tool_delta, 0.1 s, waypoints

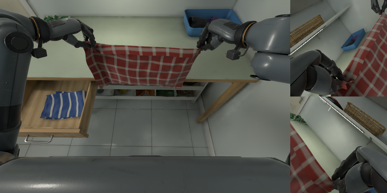R 211 327 402, -14 94 32, -39 -35 85, 0, tips 16 42 122, 24 54 126, 6 53 124, -13 48 121. L -208 328 400, 22 94 26, -61 34 -71, 0, tips 15 -51 121, 25 -61 125, 6 -66 124, -14 -59 121. Base. Head 0 60. Camera 1371, 0 87 50, 100 0 0

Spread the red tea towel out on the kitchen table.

R498491533503500500500t504523489i498481492m500492496r500500500 L497509533498500500500t506479489i499516494m500505498r500500500 B500500500 E499500
